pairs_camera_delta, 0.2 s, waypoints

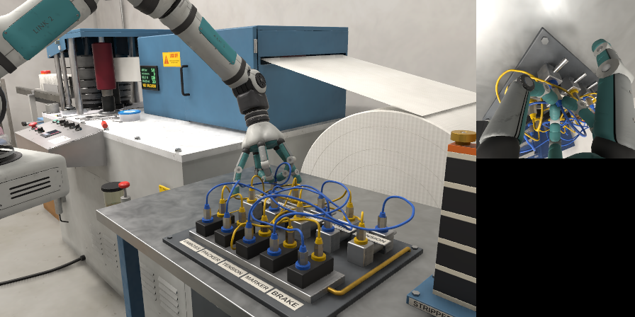R 85 59 975, 23 96 -16, 39 -24 -89, 13, tips 0 -9 127, 90 -29 145, 12 13 132, -11 13 132, -89 -29 145. Base. Camera 1189, -3 -97 -26

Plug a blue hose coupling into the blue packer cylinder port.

position x=-2 y=+1 z=+0 rotation rx=+14.0 ry=-2.3 rz=+6.9 grip=-13 thumb thumb_x=+0 thumb_y=-3 thumb_z=+3 index index_x=+4 index_y=-1 index_z=-2 middle middle_x=-6 middle_y=-3 middle_z=-2 ring ring_x=+5 ring_y=-4 ring_z=-2 little little_x=-4 little_y=-2 little_z=-2 | base forward=+0 left=-1 turn_left=+0.0
